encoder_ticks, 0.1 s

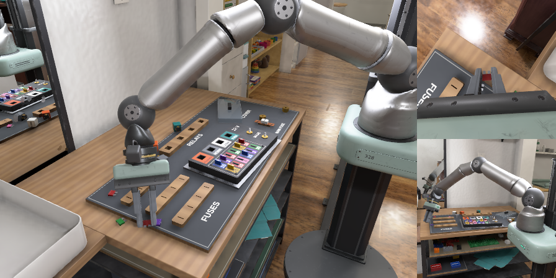R joints 54 62 13 67 23 52 79, 571 -415 46, 39 31 -87, 62 -78 0, 17. Torso joints 481. Base. Camera 948 -71 521, -77 -41 -49, -47 88 0
2666,2750,2195,2811,2311,2645,2945,17,481,0,0,2048

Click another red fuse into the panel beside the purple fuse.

2671,2661,2211,3003,2360,2512,2959,0,481,0,0,2048
